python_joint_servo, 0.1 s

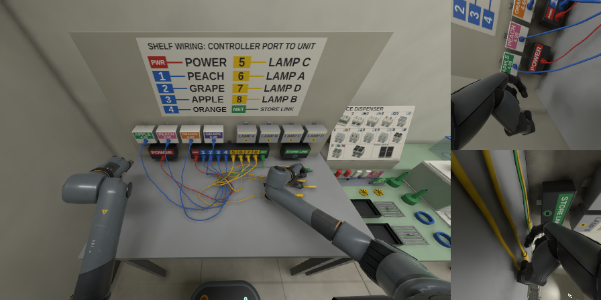R joints 18 39 -45 88 -20 -94 51, 539 -387 7, -21 -74 -65, 92 -37 12, 15, tips 17 24 108, 26 68 108, 6 43 74, -13 40 66. L joints -11 14 4 131 -3 -66 -21, 495 402 141, 29 52 -81, -95 25 -18, 16, tips 17 -24 108, 26 -68 109, 6 -44 75, -13 -40 66. Torso joints 703. Base. Camera 130 -2 621, 72 -2 -70, -3 -100 0
right.servo_j([0.307, 0.682, -0.780, 1.532, -0.354, -1.634, 0.894])
right.gripper.move(0.015)
right.move_thumb(0.017, 0.024, 0.108)
right.move_index(0.026, 0.068, 0.108)
right.move_middle(0.006, 0.043, 0.074)
right.move_ring(-0.013, 0.040, 0.066)
left.servo_j([-0.193, 0.249, 0.073, 2.280, -0.049, -1.144, -0.370])
left.gripper.move(0.016)
left.move_thumb(0.017, -0.024, 0.108)
left.move_index(0.026, -0.068, 0.109)
left.move_middle(0.006, -0.044, 0.075)
left.move_ring(-0.013, -0.040, 0.066)
torso.move(0.703)
base.move(0.000, 0.000, 0.000)

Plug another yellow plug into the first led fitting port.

right.servo_j([0.309, 0.677, -0.784, 1.522, -0.347, -1.627, 0.893])
right.gripper.move(0.016)
right.move_thumb(0.018, 0.023, 0.108)
right.move_index(0.026, 0.069, 0.109)
right.move_middle(0.006, 0.044, 0.074)
left.servo_j([-0.188, 0.250, 0.073, 2.276, -0.049, -1.147, -0.370])
left.move_thumb(0.017, -0.023, 0.108)
left.move_middle(0.006, -0.044, 0.074)
left.move_ring(-0.013, -0.041, 0.066)
